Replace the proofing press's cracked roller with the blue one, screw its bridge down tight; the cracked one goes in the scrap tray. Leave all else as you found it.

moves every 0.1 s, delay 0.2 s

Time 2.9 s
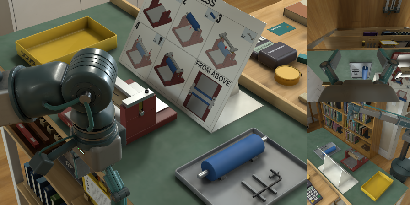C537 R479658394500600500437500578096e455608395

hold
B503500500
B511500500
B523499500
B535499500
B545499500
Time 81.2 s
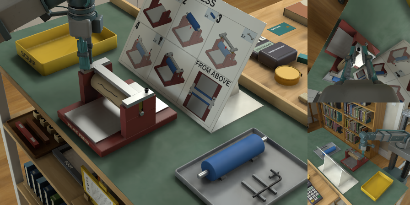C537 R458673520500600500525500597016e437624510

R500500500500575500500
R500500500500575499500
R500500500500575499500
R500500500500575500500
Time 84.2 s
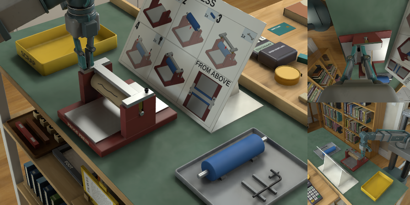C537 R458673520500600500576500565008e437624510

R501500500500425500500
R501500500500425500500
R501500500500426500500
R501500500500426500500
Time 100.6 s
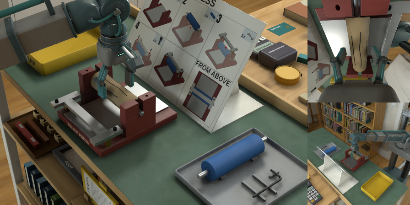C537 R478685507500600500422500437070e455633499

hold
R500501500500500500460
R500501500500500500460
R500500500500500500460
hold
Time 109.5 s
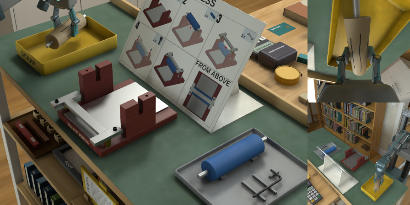C537 R434691593500600500411500546048e419638574

R499501500500523500500
R499507500500519500500
R500514500500513500500
R500519500500507500500
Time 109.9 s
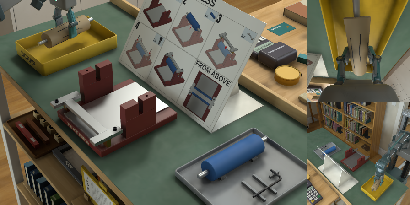C537 R434691593500600500427500568048e419639574

R500519500
R500513499
hold
hold
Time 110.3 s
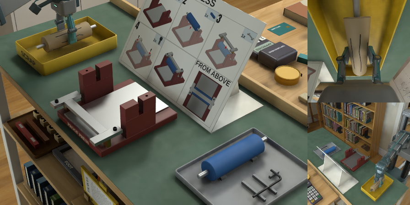C537 R434697593500600500436500577048e419644574

hold
hold
R500502500
R500507500500500500521
R500507500
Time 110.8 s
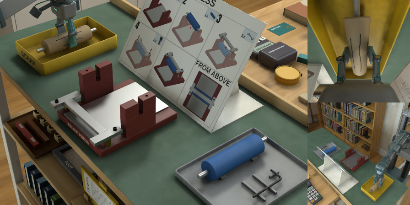C537 R434699593500600500436500577048e418646574

hold
hold
hold
R500501500
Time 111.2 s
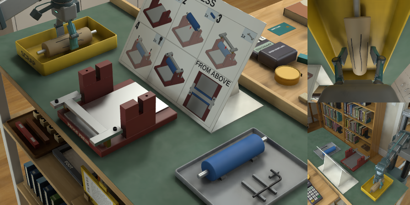C537 R434701593500600500436500577069e419647574

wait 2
R500480499
R503461496
R514452484500501500500
R526457470
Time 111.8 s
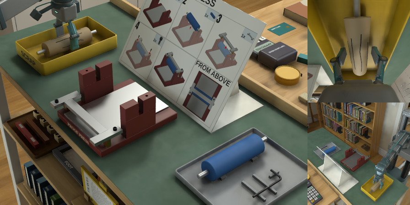C537 R434700593500600500436500577070e419647574

R537469457
R543479450
R545486446
R546490445500501500500
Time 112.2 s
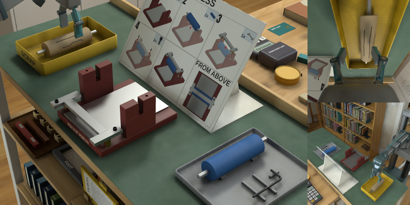C537 R441686586500600501436499577070e424634567

R547493444
R547494444
R547496444
R547497445499501500500
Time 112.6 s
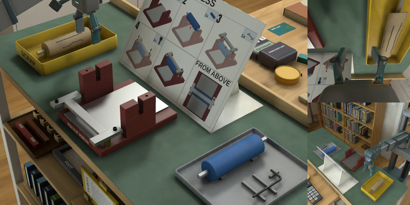C537 R456682568499600501437499578070e437631552

R547498445
R547498445
R547499444
R547499444
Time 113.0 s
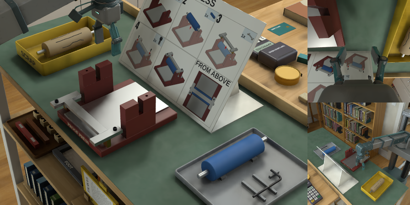C537 R471681550499600501437499578070e451630537

R547500444500501499500
R547500445
R546501445
R547501445
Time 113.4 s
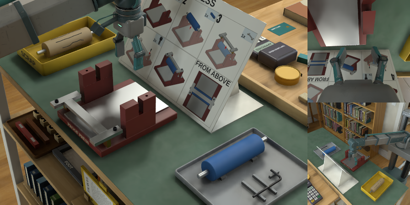C537 R487681532499600501438499578070e465630522

R547502444499501500500
R547502444
R547502444
R547502445
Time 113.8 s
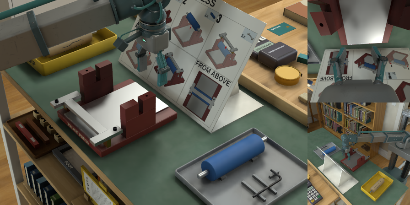C537 R502681515499600501438499579070e479630507

R547502445
R547503445500501499500
R547503444
R546503444
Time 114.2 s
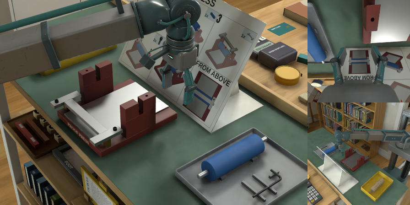C537 R518682497499600500439499579070e494630492

R546502445
R544503448499501500500
R539503454
R533503461
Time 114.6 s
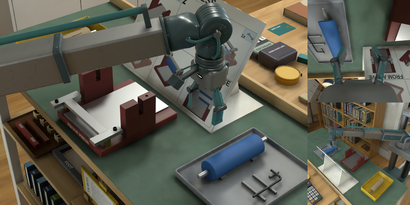C537 R533682479500600501439499580070e509630476

R525502470
R519501478
R511500486
R506500493
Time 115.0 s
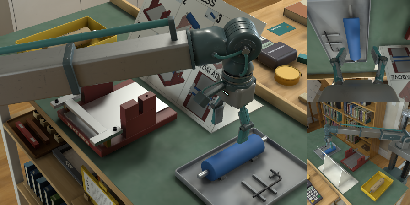C537 R545683465499600500440499580070e521631464

hold
hold
hold
hold
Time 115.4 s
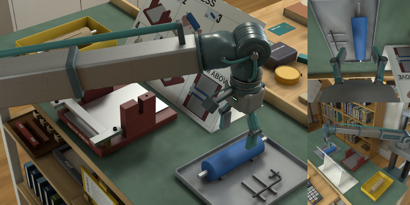C537 R548683462500600500440500580070e523631461

hold
R499517502
R498533504
R498542504
R499539503
R500531501
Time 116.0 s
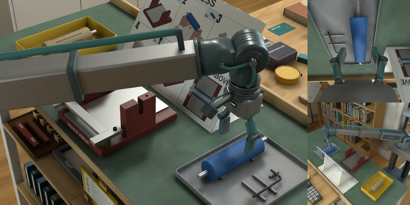C537 R547689462500600500440500580069e523635462

R500525500
R500516500
R500508500
hold
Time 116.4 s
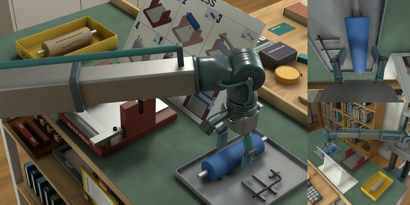C537 R547700463500600500440500580070e523645462

R500501500500500499460
R500500500500500499460
R500500500500500500460
R500500500500500500460
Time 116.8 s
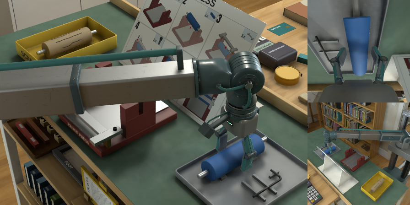C537 R547701463500600500440500580068e523647462

R500500500500500500460
R500500500500499500490
R500500500501499500490
R500500500501500500490
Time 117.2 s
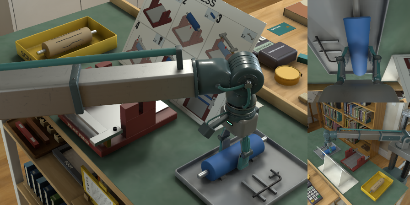C537 R547701463500600500440500580049e522647462

hold
R500500500500500500500
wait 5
R500485500500499500500
R499469501500496500500
R495450503500488500500
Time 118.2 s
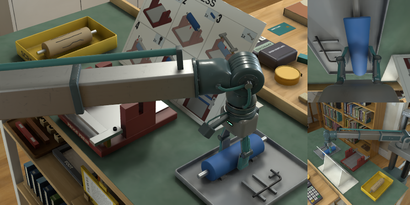C537 R547701463500600500440500580049e523647462

R488439507500479500500
R479439513500472500500
R469443520500469500500
R459452526500469500500
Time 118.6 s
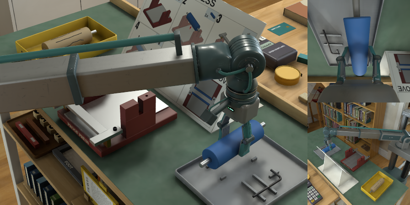C537 R546689464500600500432500573049e521636463

R453460530500469500500
R449469533500469500500
R446475534500469500500
R444481535501469500500
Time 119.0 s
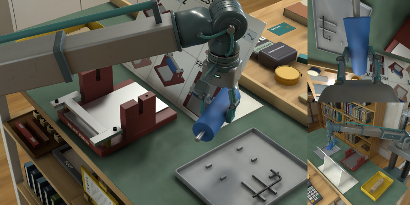C537 R535672471500600500411500545049e510621470

R443484536500469500500
R442488536500468500500
R442491537500468500500
R442493537500469501500
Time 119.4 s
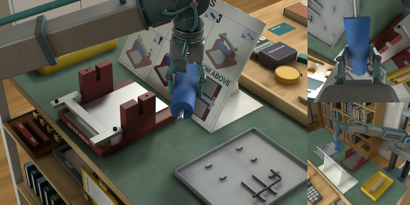C537 R517666482500600500401500511049e493616479

R442495537500469501500
R444499536500470501500
R446503535501470500500
R453508529501474500500
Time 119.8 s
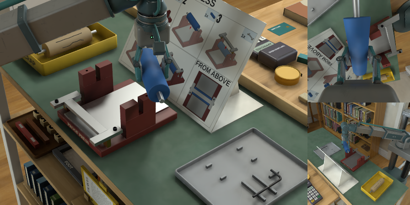C537 R498663494500600500403500476049e475615489

R462513524501478500500
R474516516500483501500
R484517510500487501500
R492512505500491500500
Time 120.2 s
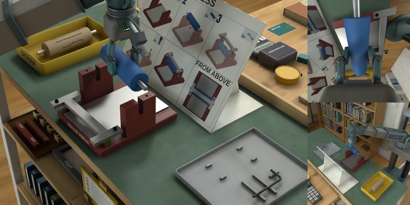C537 R482666504500600500415500447049e459617497

hold
R499501500
R500499500500500500500
hold
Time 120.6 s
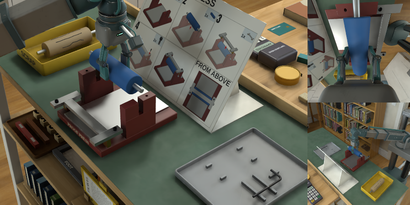C537 R478671507500600500422500437049e455622499

hold
R500506500
R500514499
R500521499
R500523499
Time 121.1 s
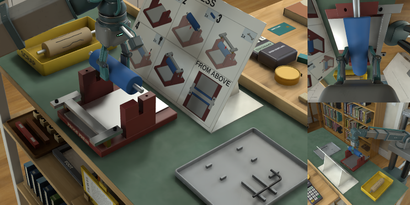C537 R478671507500600500422500437049e455622499

R500523500
R500522500
R500520500
R499517500
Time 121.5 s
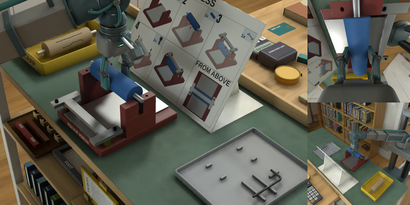C537 R478679506500600500422500437049e455629499

R500514500
R500511500
R500506500
hold
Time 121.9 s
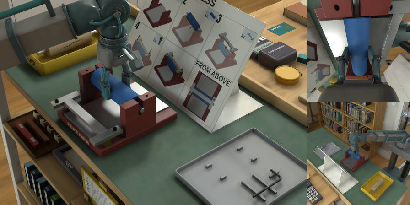C537 R478686507500600500422500437049e455634499

hold
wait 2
R500501500500500500521
hold
hold
